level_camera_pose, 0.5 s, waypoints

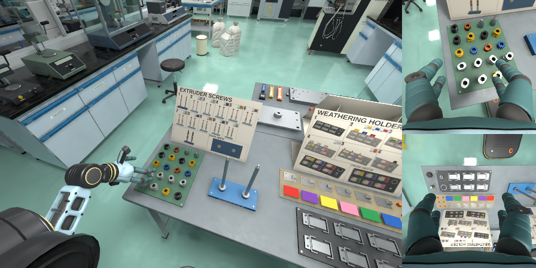R 502 255 73, 0 100 0, -95 0 32, 112, tips 19 -66 131, 19 66 131, -19 66 131, -19 -66 131. L -238 564 356, 35 74 57, 85 0 -53, 92, tips 19 54 131, 19 -54 131, -19 -54 131, -19 55 131. Base. Head 19 46. Camera 687, 0 72 70, 100 0 0
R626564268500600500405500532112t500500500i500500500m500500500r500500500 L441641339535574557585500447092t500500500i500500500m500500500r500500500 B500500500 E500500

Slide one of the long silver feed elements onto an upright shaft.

R625564268500600500405500532112 L434649344533577555586500449052t500478500i500520500m500520500r500479500
